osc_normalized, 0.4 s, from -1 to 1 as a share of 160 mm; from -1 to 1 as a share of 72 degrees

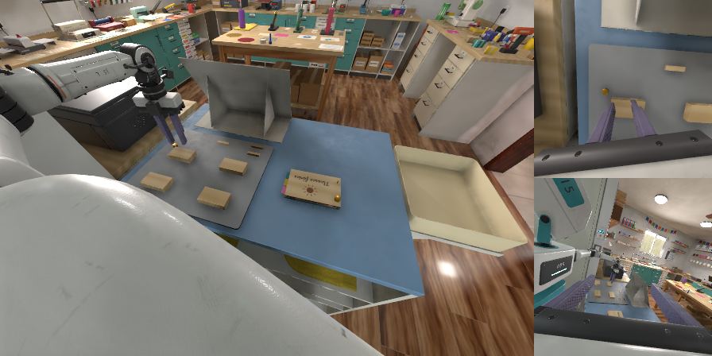R 425 -227 450, 2 100 -7, 99 -1 16, 128. L 393 610 68, 0 -1 -100, 49 -87 1, 36. Base. Head 34 50. Camera 134 43 478, 54 36 -76, 55 -83 0

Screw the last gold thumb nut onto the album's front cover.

[0.000, 0.000, 0.000, 0.000, 0.000, 0.000, -1.00, -0.041, 0.214, -0.027, -0.002, 0.002, 0.210, 0.43, 0.000, 0.000, 0.000, 0.000, 0.000]
